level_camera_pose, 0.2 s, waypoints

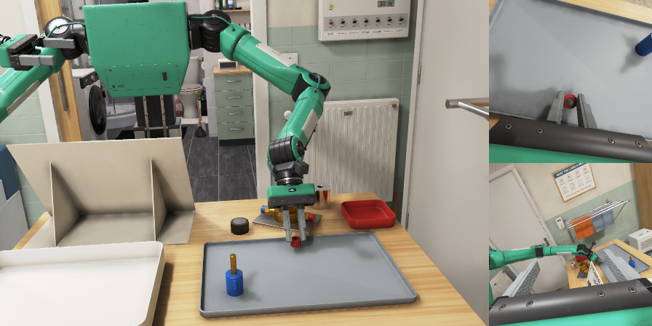R -436 79 1084, 100 7 -5, -6 23 -97, 110. L 99 513 947, 5 82 -56, -100 0 -9, 22. Base. Camera 551, -1 32 95, 100 4 0
R391520521600507495494523403110 L525628487505582444400500491022 B500500500

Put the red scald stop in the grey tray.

R391520521600507495494522403110 L525630487505582443400500491000
